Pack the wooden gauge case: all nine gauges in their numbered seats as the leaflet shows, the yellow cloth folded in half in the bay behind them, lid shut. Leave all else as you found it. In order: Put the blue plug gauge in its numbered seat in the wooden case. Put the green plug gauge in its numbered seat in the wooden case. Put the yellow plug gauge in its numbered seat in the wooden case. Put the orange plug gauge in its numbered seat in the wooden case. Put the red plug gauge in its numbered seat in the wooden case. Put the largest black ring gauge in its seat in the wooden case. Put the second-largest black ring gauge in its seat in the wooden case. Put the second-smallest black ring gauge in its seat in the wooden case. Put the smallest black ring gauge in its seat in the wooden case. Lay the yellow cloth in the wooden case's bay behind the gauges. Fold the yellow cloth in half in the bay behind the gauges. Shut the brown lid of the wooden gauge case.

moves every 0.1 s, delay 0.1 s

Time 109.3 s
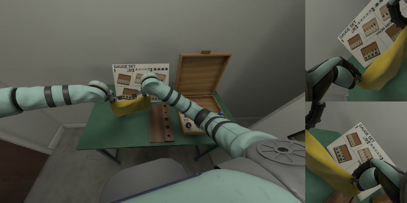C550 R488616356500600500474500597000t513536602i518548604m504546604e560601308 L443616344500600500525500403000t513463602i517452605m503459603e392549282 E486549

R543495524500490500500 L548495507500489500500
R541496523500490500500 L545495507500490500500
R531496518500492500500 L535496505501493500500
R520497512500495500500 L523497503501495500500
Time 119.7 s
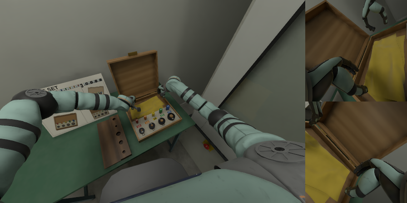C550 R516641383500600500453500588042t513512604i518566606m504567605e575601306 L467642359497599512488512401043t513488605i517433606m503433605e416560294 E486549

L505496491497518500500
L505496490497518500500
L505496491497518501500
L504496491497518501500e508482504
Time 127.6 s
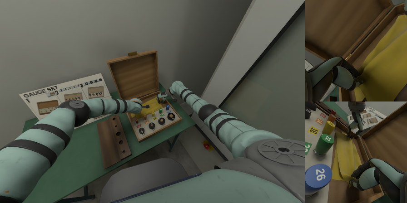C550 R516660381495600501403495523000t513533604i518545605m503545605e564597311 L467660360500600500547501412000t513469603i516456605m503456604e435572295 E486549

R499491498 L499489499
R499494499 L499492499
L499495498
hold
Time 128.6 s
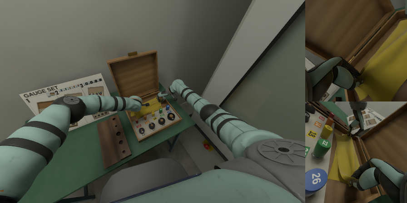C550 R516657381495600501403495523000t512533604i516545605m504544605e565597311 L467655360500600500547501412000t513469603i516456605m504456605e433568296 E486549

L494503508
L493506510
L493507510
L495508508
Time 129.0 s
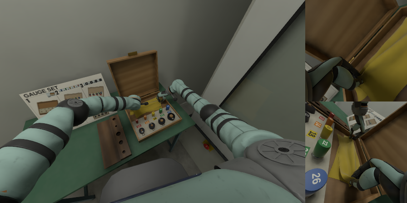C550 R516657381495600501403495523000t512533604i516545605m504544605e565597311 L465657363499600500547500412000t513469603i516456605m504456605e434571295 E486549

L496507506
L497504502
hold
L499498498
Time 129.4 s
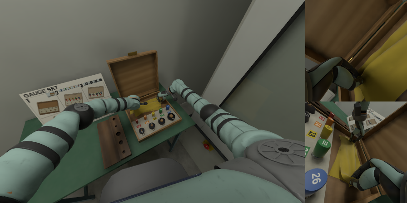C550 R516657381495600501403495523000t512533604i516545605m504544605e565597311 L463660366500600500547500412000t513469603i516456605m504456605e438576294 E486549

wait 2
Lt501492497i501504498m499499499
L499497498t500507501i502489501m499488501
L499496498t499518501i502480501m499483501
L499495498t499521501i501480500m500480500
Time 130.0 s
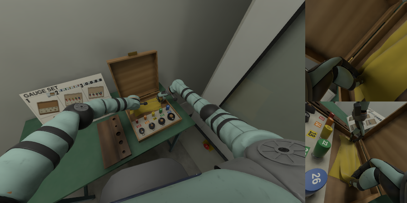C550 R516657381495600501403495523000t512533604i516545605m504544605e565597311 L463660366500600500547501412001t513469603i517456605m504455605e437575294 E486549

L500491498t499515501i500485500m500486500
L501485496m500493500
L504479492500501499500t500502500i500497500e490480505
L506475490500503499500
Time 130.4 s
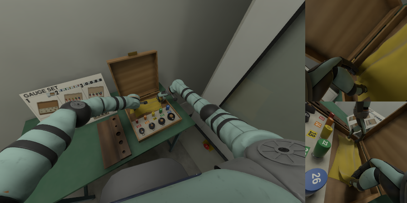C550 R516657381495600501403495523000t512533604i516545605m504544605e565597311 L464657366499600501547501412040t512487605i518435605m503434605e435572295 E486549

L505483490500509500500
L505492492500514500500
L504497494500517500500
L504498494500517500500
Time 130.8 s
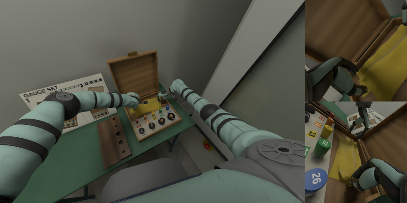C550 R516657381495600501403495523000t512533604i516545605m504544605e565597311 L467650363500600501535501406042t512488605i518433605m503434605e429564297 E486549

L505499493500517500500
L506499493500517500500
L506500492500518500500e494496499
L506500492500518499500
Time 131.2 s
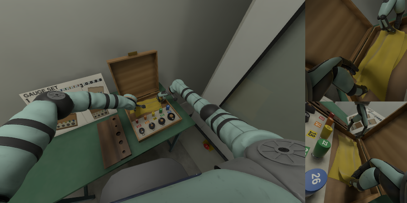C550 R516657381495600501403495523000t512533604i516545605m504544605e565597311 L469650360500600502509502400042t512488605i518433605m503434605e425563296 E486549

L506499493500517499500
L505500493500517500500
L505500493500517500500
L506499493500516499500
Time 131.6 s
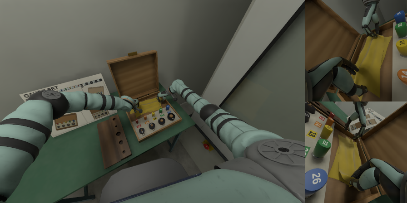C550 R516657381495600501403495523000t512533604i516545605m504544605e565597311 L472650358500600502485502401042t512488605i518433605m503434605e422562296 E486549

L505499493500514499500
L503499495501511500500
L502499497500506500500
hold
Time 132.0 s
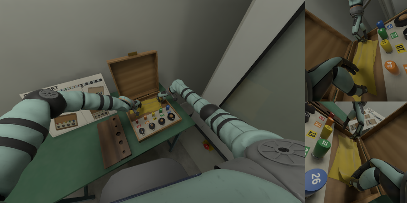C550 R516657381495600501403495523000t512533604i516545605m504544605e565597311 L474651356501600502461503408042t512488605i518433605m503434605e421561295 E486549

hold
hold
L499498498
hold
hold
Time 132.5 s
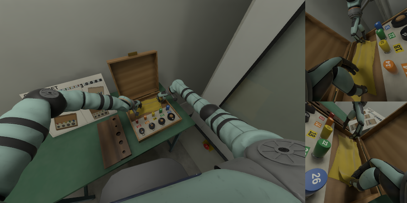C550 R516657381495600501403495523000t512533604i516545605m504544605e565597311 L474651355501600502460502409042t512488605i518433605m503434605e421560296 E486549

L500508497501503500500
L500518496501506500500
L499519497500506500500
L499516497500506500500
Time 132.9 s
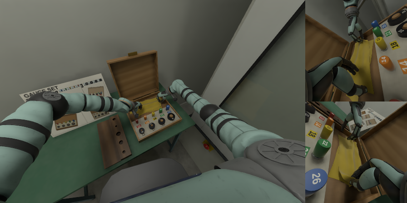C550 R516657381495600501403495523000t512533604i516545605m504544605e565597311 L475655355501600502456502410042t512488605i518433605m503434605e422564295 E486549

L499512497
L500508497
L500503498
hold
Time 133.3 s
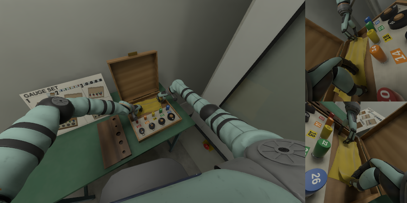C550 R516657381495600501403495523000t512533604i516545605m504544605e565597311 L474661354501600502451502413042t512488605i518433605m503434605e424568295 E486549

hold
L499501499t501500500
Lt501496500i500503500m500503500
Lt501491500i500508500m500508500
Lt501488500i500512500m500512500
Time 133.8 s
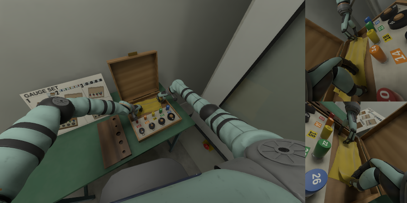C550 R516657381495600501403495523000t512533604i516545605m504544605e565597311 L474661355501600502451502413041t512488604i518434605m503435605e424568295 E486549

Lt501488500i500512500m500512500
Lt500489500i500512500m500511500
R500498499 L499501498t500491500i500507500m500506500
Lt500497500i500503499m500506499
